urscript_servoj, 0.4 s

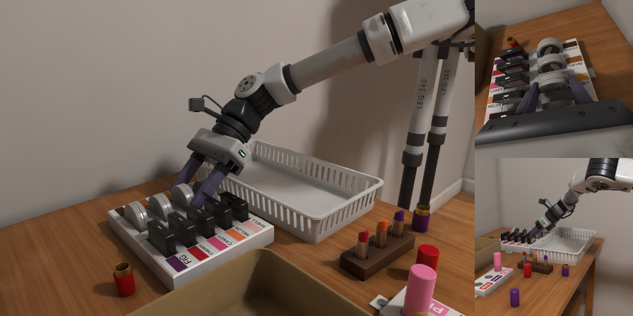R joints -6 103 118 83 -52 -52 88, 908 -314 46, 74 -11 -67, -15 -99 0, 56. Torso joints 574. Camera 1246 111 316, -69 -63 -36, -66 75 -3
servoj([-0.1131, 1.7952, 2.0570, 1.4495, -0.9152, -0.9094, 1.5413])
rq_move(124)
set_torso([0.574])

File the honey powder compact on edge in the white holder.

servoj([-0.1116, 1.7933, 2.0587, 1.4479, -0.9129, -0.9093, 1.5402])
rq_move(89)
